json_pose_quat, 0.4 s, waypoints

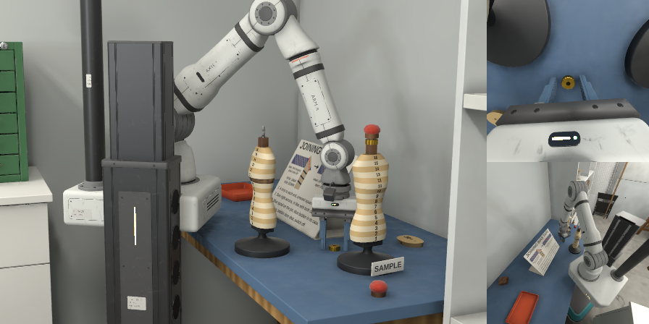R -46 -453 14, 0 0 -100, 3 100 0, 44. Base. Camera -1707 -550 495, 97 19 -17, 19 -98 1
{"arm": {"position": [-0.046, -0.453, 0.014], "rotation": [0.001, 0.013, 1.000, 0.000], "gripper": 0.044}, "base": [0.000, 0.000, 0.000]}

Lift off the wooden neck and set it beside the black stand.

{"arm": {"position": [-0.046, -0.451, 0.028], "rotation": [-0.008, 0.026, 1.000, -0.002], "gripper": 0.045}}
